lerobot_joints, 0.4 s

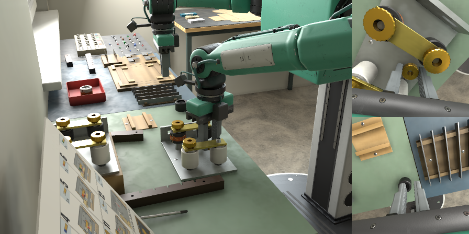R joints 91 40 -86 117 93 -93 88, 496 -134 122, 0 1 -100, -19 -98 -1, 15. L joints 103 45 -114 118 91 -73 -3, 503 195 37, 0 0 -100, -96 -29 0, 29. Torso joints 487. Base. Camera 879 964 504, -32 -85 -42, -93 37 -3
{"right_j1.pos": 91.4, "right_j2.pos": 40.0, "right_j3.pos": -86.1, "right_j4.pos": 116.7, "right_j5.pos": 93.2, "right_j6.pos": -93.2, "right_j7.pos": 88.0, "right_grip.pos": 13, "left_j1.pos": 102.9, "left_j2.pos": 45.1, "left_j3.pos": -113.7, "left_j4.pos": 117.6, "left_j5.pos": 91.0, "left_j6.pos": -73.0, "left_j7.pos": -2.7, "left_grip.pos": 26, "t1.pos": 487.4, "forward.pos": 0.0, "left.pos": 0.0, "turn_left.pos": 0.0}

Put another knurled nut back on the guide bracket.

{"right_j1.pos": 91.4, "right_j2.pos": 39.9, "right_j3.pos": -86.1, "right_j4.pos": 116.7, "right_j5.pos": 93.2, "right_j6.pos": -93.2, "right_j7.pos": 88.0, "right_grip.pos": 13, "left_j1.pos": 109.8, "left_j2.pos": 46.2, "left_j3.pos": -110.4, "left_j4.pos": 118.1, "left_j5.pos": 98.9, "left_j6.pos": -78.6, "left_j7.pos": 1.4, "left_grip.pos": 0, "t1.pos": 487.6, "forward.pos": 0.1, "left.pos": -0.1, "turn_left.pos": 0.0}
